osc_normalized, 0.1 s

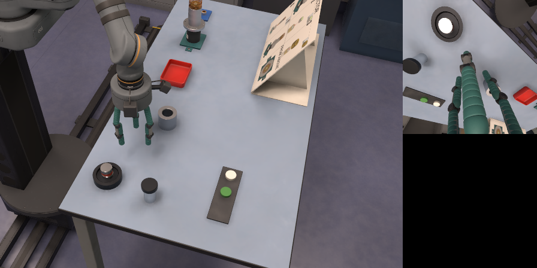R 536 -233 952, 1 -1 -100, -98 20 -1, 68. Camera 875 -981 1904, -13 64 -75, 96 27 6

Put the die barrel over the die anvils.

[0.057, 0.127, 0.009, 0.005, -0.004, -0.077, -0.40]
